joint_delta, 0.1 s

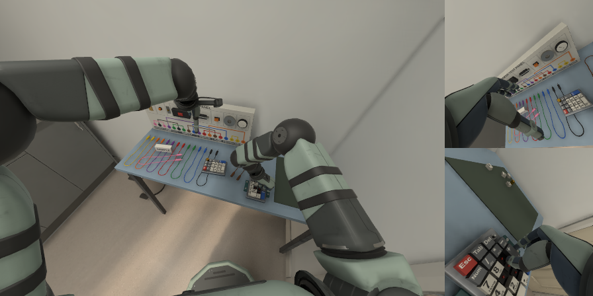R joints 108 1 24 88 64 -29 96, 450 -254 36, 0 1 -100, -41 -91 -1, 8, tips 12 24 105, 13 53 106, 6 37 56, -8 35 50. L joints 147 -1 43 85 44 -24 -3, 571 27 360, 0 0 -100, -100 0 0, 81, tips 13 10 103, 18 -89 104, 3 -89 105, -11 -90 102. Torso joints 771. Base. Camera 134 -11 684, 67 -9 -73, -13 -99 0

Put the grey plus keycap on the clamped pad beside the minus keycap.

R508500502505503496499509t500494500i499507500m500500502r500499503
